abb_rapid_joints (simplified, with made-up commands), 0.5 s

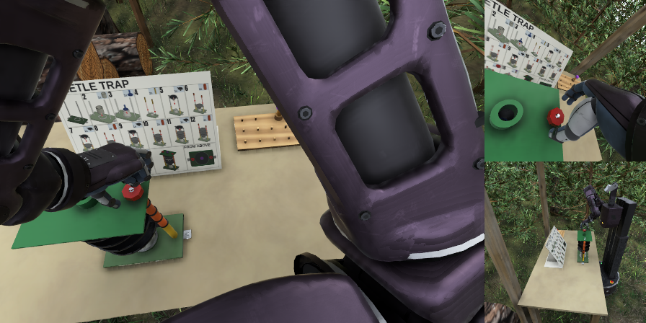R joints 138 -13 -112 113 112 -81 155, 338 82 308, 0 0 -100, 69 -72 0, 54, tips 12 6 104, 20 73 105, 5 72 105, -9 34 55, -18 33 49. Torso joints 663. Base. Camera 115 -26 631, 51 -20 -84, -37 -93 0
MoveAbsJ [138.1,-13.3,-112.5,113.3,112.2,-80.8,155.1], v10, fine, tool0;
g_MoveTo 54.5;
Set_thumb [12.3,5.6,104.3];
Set_index [19.7,72.8,105.3];
Set_middle [4.9,72.4,105.1];
Set_ring [-8.6,34.3,55.1];
Set_little [-18.0,33.3,49.3];
Set_torso [662.8];
Set_base [0.0,0.0,0.0];

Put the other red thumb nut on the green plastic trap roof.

MoveAbsJ [142.8,3.9,-124.8,124.2,103.4,-74.0,139.5], v300, fine, tool0;
g_MoveTo 54.3;
Set_thumb [12.0,5.3,104.2];
Set_index [19.6,72.8,105.3];
Set_ring [-8.7,34.4,55.2];
Set_little [-17.4,33.3,49.7];
